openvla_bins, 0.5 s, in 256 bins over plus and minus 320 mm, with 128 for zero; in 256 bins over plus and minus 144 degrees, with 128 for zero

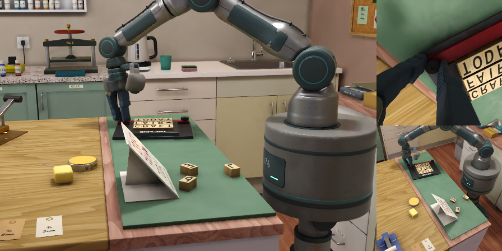R -222 -27 1678, 16 98 12, 76 -4 -64, 26. Base. Camera 429, 0 -97 -24

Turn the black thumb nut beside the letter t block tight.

123 128 127 128 181 142 46 128 128 128
